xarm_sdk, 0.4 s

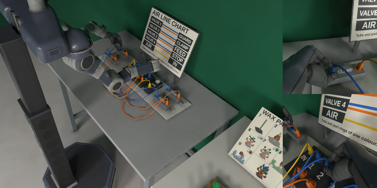R 598 17 917, -23 55 -80, 90 43 3, 2, tips 15 35 124, 16 59 125, 6 45 62, -10 43 56, -22 42 51. L 615 319 919, 8 -62 -78, -100 -9 -4, 3, tips 15 -35 124, 16 -60 125, 7 -45 62, -10 -43 55, -22 -42 51. Base. Camera -237 -1024 1980, 45 56 -70, 79 -61 1
right.set_servo_cartesian([597.6, 17.5, 916.8, 177.9, -36.6, 116.5])
right.set_gripper_position(18)
right.move_thumb(14.9, 35.0, 124.2)
right.move_index(15.6, 59.0, 125.3)
right.move_middle(6.4, 45.0, 62.3)
right.move_ring(-10.0, 43.3, 55.8)
right.move_little(-22.0, 41.8, 50.6)
left.set_servo_cartesian([614.6, 319.0, 918.8, -177.4, -38.3, -86.4])
left.set_gripper_position(24)
left.move_thumb(15.1, -35.0, 123.6)
left.move_index(16.0, -59.9, 124.9)
left.move_middle(6.6, -45.4, 62.3)
left.move_ring(-10.4, -43.4, 55.2)
left.move_little(-22.4, -42.0, 50.6)
base.move(0.0, 0.0, 0.0)

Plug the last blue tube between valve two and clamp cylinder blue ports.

right.set_servo_cartesian([597.7, 17.6, 917.2, 177.9, -36.6, 116.6])
right.set_gripper_position(129)
right.move_thumb(14.8, 24.8, 124.0)
right.move_index(14.7, 68.8, 125.2)
right.move_middle(6.5, 43.5, 73.3)
right.move_ring(-9.9, 40.5, 65.2)
right.move_little(-20.8, 39.4, 58.5)
left.set_servo_cartesian([614.4, 319.0, 918.8, -177.4, -38.3, -86.5])
left.set_gripper_position(66)
left.move_thumb(15.2, -30.8, 123.8)
left.move_index(15.9, -63.8, 125.1)
left.move_middle(6.6, -45.4, 62.5)
left.move_ring(-10.5, -43.3, 55.1)
left.move_little(-21.6, -41.9, 50.3)
